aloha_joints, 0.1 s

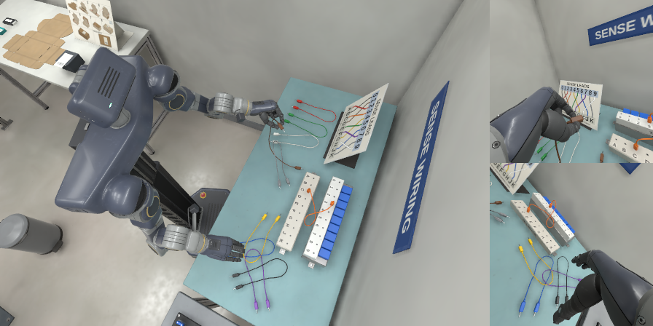R joints 99 15 -68 142 32 -109 -6, 321 -281 234, 0 0 -100, 100 0 0, 96, tips 15 -12 123, 21 106 124, 4 106 125, -13 107 122, -28 104 102. L joints 46 34 -61 132 -1 -91 64, 489 185 334, 52 -23 -82, -78 -52 -35, 2, tips 17 -34 124, 16 -57 125, 6 -45 63, -10 -43 56, -22 -42 51. Torso joints 736. Base. Camera 522 -411 1222, -15 42 -89, 99 11 -12
[0.810, 0.593, -1.059, 2.301, -0.020, -1.596, 1.113, 0.02, 0.017, -0.034, 0.124, 0.016, -0.057, 0.125, 0.006, -0.045, 0.063, -0.010, -0.043, 0.056, -0.022, -0.042, 0.051, 1.721, 0.262, -1.187, 2.479, 0.551, -1.895, -0.108, 1.00, 0.015, -0.012, 0.123, 0.021, 0.106, 0.124, 0.004, 0.106, 0.125, -0.013, 0.107, 0.122, -0.028, 0.104, 0.102, 0.736, 0.000, 0.000, 0.000]

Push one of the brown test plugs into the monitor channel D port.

[0.716, 0.863, -0.851, 2.321, 0.310, -1.796, 1.045, 0.00, 0.020, -0.056, 0.115, 0.020, -0.035, 0.115, 0.006, -0.045, 0.063, -0.010, -0.043, 0.056, -0.021, -0.041, 0.052, 1.717, 0.269, -1.182, 2.481, 0.558, -1.897, -0.101, 1.00, 0.015, -0.012, 0.123, 0.021, 0.106, 0.124, 0.004, 0.106, 0.125, -0.013, 0.107, 0.122, -0.028, 0.104, 0.102, 0.736, 0.000, 0.000, 0.000]
